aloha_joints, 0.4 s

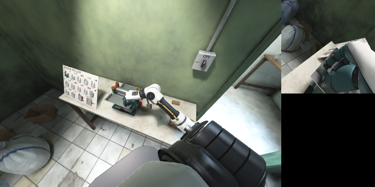R joints -1 34 124 69 -63 -33, 436 -188 189, 28 30 -91, 54 73 41, 0, tips 18 42 123, 22 57 126, 2 50 124, -10 40 63, -21 39 57. Torso joints 448. Base. Head -34 47. Camera 57 -48 720, 56 -38 -73, -56 -83 0
[-0.018, 0.599, 2.173, 1.204, -1.096, -0.578, 0.00, 0.018, 0.042, 0.123, 0.022, 0.057, 0.126, 0.002, 0.050, 0.124, -0.010, 0.040, 0.063, -0.021, 0.039, 0.057, 0.448, 0.000, 0.000, 0.000, -0.594, 0.820]

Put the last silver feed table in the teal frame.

[-0.031, 0.567, 2.122, 1.180, -1.086, -0.627, 0.00, 0.018, 0.063, 0.113, 0.020, 0.041, 0.119, 0.005, 0.040, 0.118, -0.010, 0.040, 0.063, -0.021, 0.039, 0.057, 0.448, 0.000, 0.000, 0.000, -0.592, 0.819]
